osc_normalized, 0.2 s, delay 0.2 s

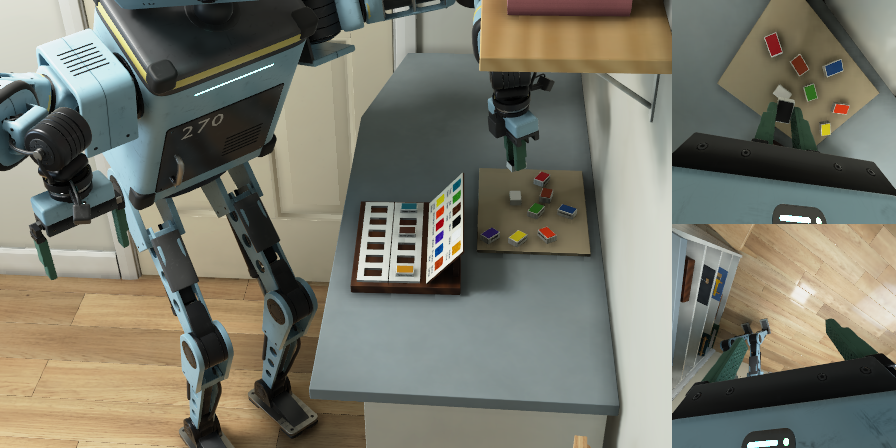R 420 -426 278, 0 0 -100, 0 -100 0, 110. L 485 416 110, 3 12 -99, 97 -26 -1, 21. Base. Camera 1687 -822 1286, -66 44 -61, 59 81 -5

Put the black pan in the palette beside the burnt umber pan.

[0.000, 0.000, 0.000, 0.000, 0.000, 0.000, -1.00, -0.031, -0.277, 0.083, 0.006, -0.003, -0.110, 0.73, 0.000, 0.000, 0.000]
